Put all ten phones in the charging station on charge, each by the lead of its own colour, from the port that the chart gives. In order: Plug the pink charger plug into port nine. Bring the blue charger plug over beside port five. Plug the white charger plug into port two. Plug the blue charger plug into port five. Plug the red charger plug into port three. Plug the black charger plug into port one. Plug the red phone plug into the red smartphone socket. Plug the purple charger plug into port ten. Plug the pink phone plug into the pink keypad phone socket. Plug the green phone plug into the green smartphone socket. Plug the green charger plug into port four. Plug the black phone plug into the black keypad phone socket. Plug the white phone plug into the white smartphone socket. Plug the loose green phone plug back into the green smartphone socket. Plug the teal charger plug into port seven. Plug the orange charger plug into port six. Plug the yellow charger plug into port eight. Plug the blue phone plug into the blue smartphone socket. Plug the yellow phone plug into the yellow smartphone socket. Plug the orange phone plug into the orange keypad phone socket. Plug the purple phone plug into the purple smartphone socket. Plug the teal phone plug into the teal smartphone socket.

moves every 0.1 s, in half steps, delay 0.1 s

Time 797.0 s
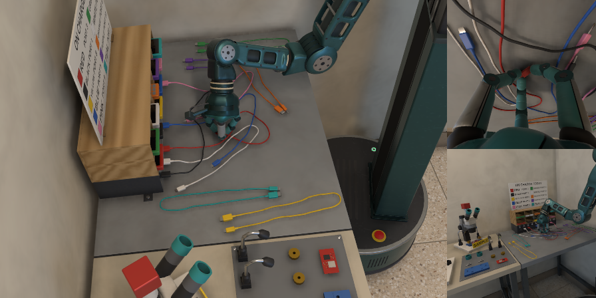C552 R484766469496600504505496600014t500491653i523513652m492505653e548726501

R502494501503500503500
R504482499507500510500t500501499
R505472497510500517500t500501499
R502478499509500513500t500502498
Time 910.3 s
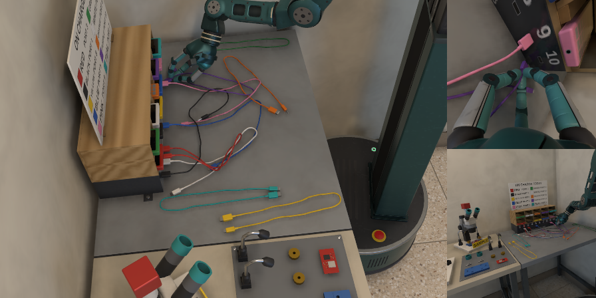C552 R448764527425566493459463583001t500491653i510506655m495503652e545705523

R514492502497500534500
R513490504498500535500t500503498
R512490503497500534500t500504498
R510492503497500534500t500505498i495497498
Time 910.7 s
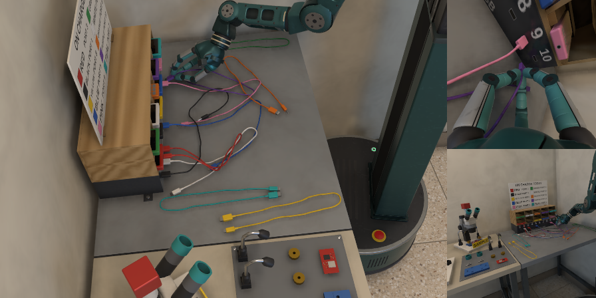C552 R450762527412547491468456584000t500491653i510506655m496503652e554709521

R506496500498500522500
R504498501
R500498500499500502500
hold
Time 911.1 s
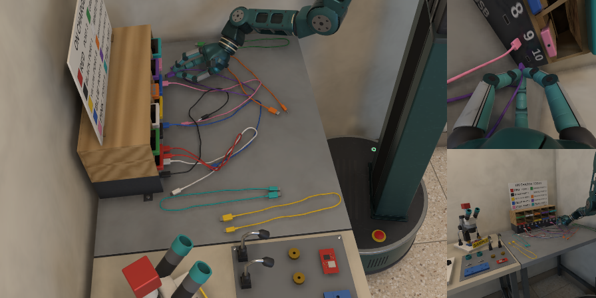C552 R451761527407535491474453584000t500491653i510506655m496503652e556710521

hold
hold
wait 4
R497494497496504513500
R493490494491508524500
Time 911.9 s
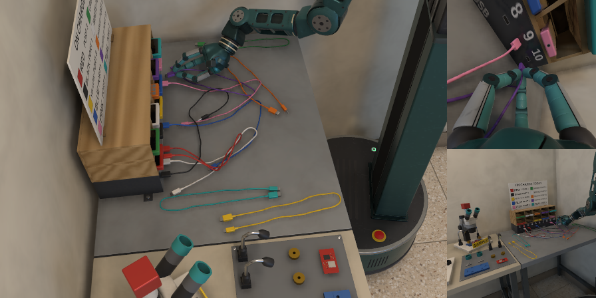C552 R451760527406533491475453585000t500491653i510506655m496503652e556710521

R495494495493506519500
hold
R500498500499500502500
hold
